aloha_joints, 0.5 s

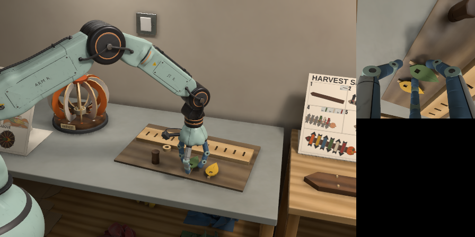R joints 46 56 71 5 49 -45, 423 -454 43, 1 0 -100, 100 -8 1, 52, tips 0 -39 147, 30 16 149, -25 12 152. Torso joints 307. Base. Camera -774 -700 831, 86 22 -45, 26 -97 3
[0.803, 0.973, 1.247, 0.094, 0.849, -0.786, 0.36, 0.000, -0.039, 0.147, 0.030, 0.016, 0.149, -0.025, 0.012, 0.152, 0.307, 0.000, 0.000, 0.000]

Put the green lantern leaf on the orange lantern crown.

[0.774, 0.914, 1.295, 0.091, 0.857, -0.825, 0.34, 0.000, -0.039, 0.147, 0.028, 0.016, 0.148, -0.022, 0.011, 0.152, 0.307, 0.000, 0.000, 0.000]
